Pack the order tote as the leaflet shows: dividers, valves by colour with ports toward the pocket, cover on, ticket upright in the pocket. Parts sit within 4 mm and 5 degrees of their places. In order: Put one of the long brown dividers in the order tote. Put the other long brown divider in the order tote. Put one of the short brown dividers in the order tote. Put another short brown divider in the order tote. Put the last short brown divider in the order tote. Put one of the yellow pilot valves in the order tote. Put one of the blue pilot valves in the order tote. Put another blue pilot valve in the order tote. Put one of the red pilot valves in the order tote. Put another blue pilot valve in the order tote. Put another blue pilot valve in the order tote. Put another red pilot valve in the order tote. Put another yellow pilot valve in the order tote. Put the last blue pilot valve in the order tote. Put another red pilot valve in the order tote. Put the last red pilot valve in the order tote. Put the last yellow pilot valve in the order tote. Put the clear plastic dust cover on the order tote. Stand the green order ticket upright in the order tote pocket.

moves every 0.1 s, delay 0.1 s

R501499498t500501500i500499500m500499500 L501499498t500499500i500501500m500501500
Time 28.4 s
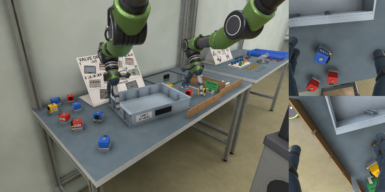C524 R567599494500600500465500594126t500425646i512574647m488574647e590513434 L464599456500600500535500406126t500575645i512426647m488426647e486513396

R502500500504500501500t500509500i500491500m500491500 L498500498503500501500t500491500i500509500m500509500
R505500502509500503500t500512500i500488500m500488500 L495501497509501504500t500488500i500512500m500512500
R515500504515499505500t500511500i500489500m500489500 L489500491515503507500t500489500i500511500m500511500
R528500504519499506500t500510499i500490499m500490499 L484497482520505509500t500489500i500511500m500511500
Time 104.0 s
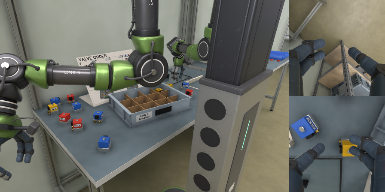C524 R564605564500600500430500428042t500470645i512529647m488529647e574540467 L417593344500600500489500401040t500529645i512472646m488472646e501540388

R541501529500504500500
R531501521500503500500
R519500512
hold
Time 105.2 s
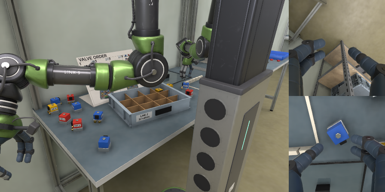C524 R574609570501600500428501431052t500465645i512534647m488534647e574539473 L417593344500600500489500401040t500529645i512472646m488472646e501540388

R500522499
R500522500
R500518499
R501513499
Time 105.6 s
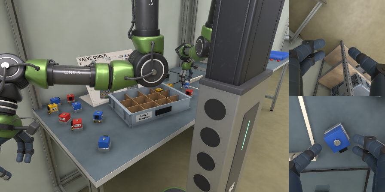C524 R574616570501600500428501431054t500464645i512535647m488535647e574539475 L417593344500600500489500401040t500529645i512472646m488472646e501540388

R501507499
hold
hold
hold
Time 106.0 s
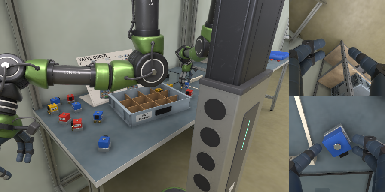C524 R574618570501600500428501431054t500464645i512535647m488535647e574539475 L417593344500600500489500401040t500529645i512472646m488472646e501540388

Rt500504500i500496500m500495500
Rt500505500i500495500
Ri500495500m500494500
Rt500505500i500495500m500494500
Rt500505500i500495500m500498500
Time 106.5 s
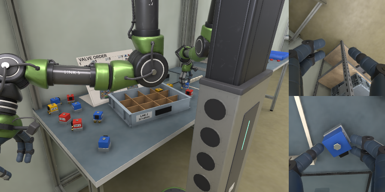C524 R574618570501600500428501431042t500470645i512529647m488529647e574539475 L417593344500600500489500401040t500529645i512472646m488472646e501540388

Ri500495500m500500499
Rt500505500i500495500
Rt500499500i500495500
Rt500501500i500499500
Rt500506498i500495498m500494499
